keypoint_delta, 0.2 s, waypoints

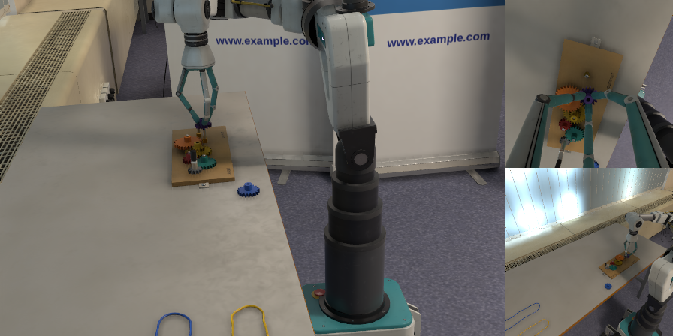R -163 644 1696, 0 100 -1, 99 0 -17, 12, tips 0 -13 199, 10 6 199, -11 6 199. Base. Camera 720, -2 42 91, 100 5 0

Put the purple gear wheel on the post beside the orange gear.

R501504499512500497487500500t500509497i491493496m510493496 B500500500
